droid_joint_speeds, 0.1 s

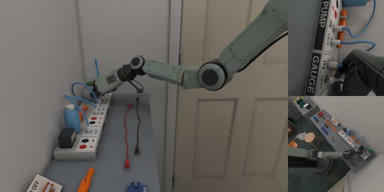R joints 5 32 61 40 -44 -113, 864 15 56, 75 -25 -61, 30 95 -1, 1, tips 20 41 129, 24 68 132, 8 54 76, -14 52 67. Torso joints 695. Base. Camera 106 768 467, 51 -77 -37, -84 -55 0

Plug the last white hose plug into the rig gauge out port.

[0.00, 0.01, -0.06, 0.03, 0.04, -0.05, 1.00, 0.000, 0.000, 0.000, 0.000, 0.000, 0.000, 0.000, 0.000, 0.000, 0.000, 0.000, 0.000, 0.000, 0.000, 0.000, 0.00]
